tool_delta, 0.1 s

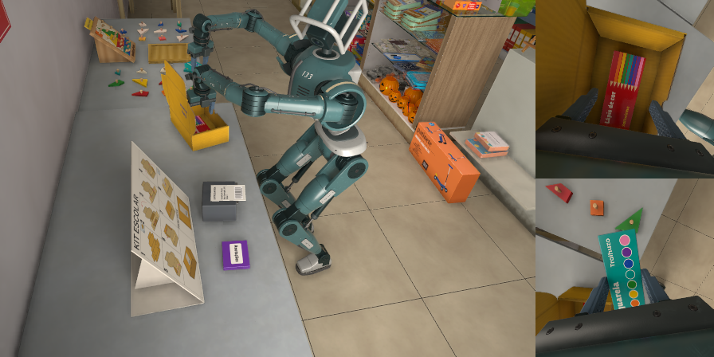R -256 798 1670, -12 99 12, 66 -1 75, 56. L -224 881 1414, -14 97 22, 86 0 51, 90. Base. Camera 972, 4 65 76, 100 -7 0

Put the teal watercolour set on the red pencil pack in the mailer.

R500500500500500500497 L506501480500500500500 B500500500
